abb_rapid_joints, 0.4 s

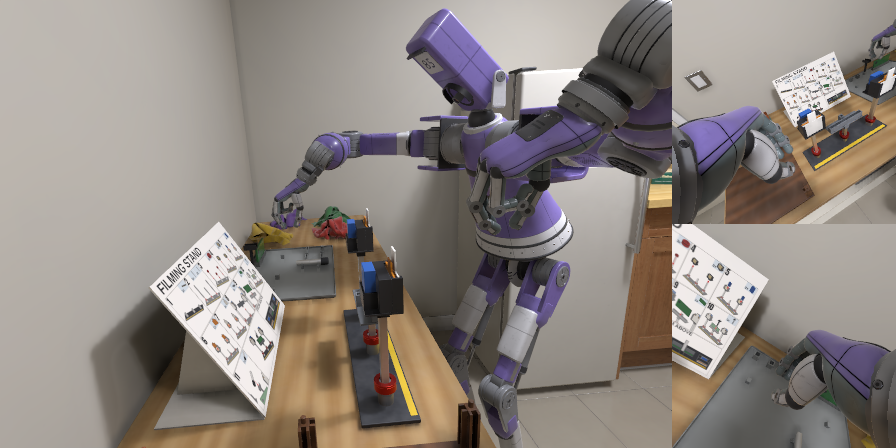R joints 118 57 -97 105 55 -77 80, 569 -275 1015, 1 1 -100, 90 -44 1, 22, tips 15 28 125, 24 65 126, 6 65 125, -10 40 66. L joints 116 62 -59 49 104 -95 -33, 533 452 1160, -13 -22 -97, -86 51 0, 13, tips 15 -33 124, 24 -60 126, 6 -61 125, -10 -40 66. Torso joints 450. Base. Camera 914 755 1283, -42 -87 -25, -89 45 -6
T_ROB_R: MoveAbsJ [117.9,57.2,-96.5,105.3,54.8,-76.7,79.7], vmax, fine, tool0;
T_ROB_R: g_MoveTo 21.6;
T_ROB_R: Set_thumb [15.2,28.2,124.6];
T_ROB_R: Set_index [23.8,64.6,125.9];
T_ROB_R: Set_middle [6.2,65.1,125.3];
T_ROB_R: Set_ring [-10.0,40.4,65.6];
T_ROB_L: MoveAbsJ [115.6,61.6,-59.1,48.6,103.9,-95.2,-33.2], vmax, fine, tool0;
T_ROB_L: g_MoveTo 12.7;
T_ROB_L: Set_thumb [15.2,-32.9,124.0];
T_ROB_L: Set_index [23.8,-60.4,125.6];
T_ROB_L: Set_middle [5.9,-60.8,125.2];
T_ROB_L: Set_ring [-10.0,-40.1,66.0];
Set_torso [450.1];
Set_base [0.0,0.0,0.0];

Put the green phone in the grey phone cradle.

T_ROB_R: MoveAbsJ [116.5,66.2,-100.4,95.8,56.0,-62.5,66.5], vmax, fine, tool0;
T_ROB_R: g_MoveTo 21.8;
T_ROB_R: Set_thumb [15.1,28.3,124.6];
T_ROB_R: Set_index [23.9,64.6,125.9];
T_ROB_R: Set_middle [6.2,65.0,125.3];
T_ROB_R: Set_ring [-10.0,40.9,64.9];
T_ROB_L: MoveAbsJ [115.9,61.5,-59.1,48.6,103.8,-95.4,-33.2], vmax, fine, tool0;
T_ROB_L: g_MoveTo 12.4;
T_ROB_L: Set_index [23.8,-61.0,125.7];
T_ROB_L: Set_ring [-10.0,-40.1,66.1];
Set_torso [449.0];
Set_base [-0.2,-0.2,0.0];
